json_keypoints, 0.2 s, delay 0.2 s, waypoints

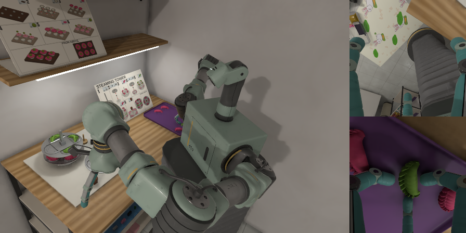R -198 -572 823, 0 0 -100, 89 45 0, 44, tips 0 -31 133, 26 15 132, -25 15 132. L 450 49 1175, 0 0 -100, 0 -100 0, 142, tips 0 82 147, 71 -41 147, -71 -41 147. Base. Camera 522 495 1721, -43 -72 -55, -89 43 13
{"right": {"points": [-197.6, -572.5, 943.4, -226.3, -586.9, 823.4, -169.2, -558.1, 823.4], "thumb": [0.0, -30.7, 132.6], "index": [26.0, 14.6, 132.2], "middle": [-25.4, 14.7, 132.2]}, "left": {"points": [450.0, 49.4, 1295.3, 449.7, -31.6, 1175.2, 449.6, 130.5, 1175.3], "thumb": [0.0, 82.0, 146.6], "index": [71.1, -41.0, 146.5], "middle": [-71.1, -41.0, 146.5]}, "base": [0.0, 0.0, 0.000]}

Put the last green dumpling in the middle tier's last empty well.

{"right": {"points": [-197.6, -572.6, 942.5, -223.7, -585.7, 822.6, -171.8, -559.5, 822.5], "thumb": [0.0, -28.7, 132.1], "index": [22.8, 13.0, 131.3], "middle": [-22.2, 13.1, 131.2]}, "left": {"points": [450.4, 48.9, 1295.5, 450.1, -32.1, 1175.5, 450.0, 130.0, 1175.6]}}
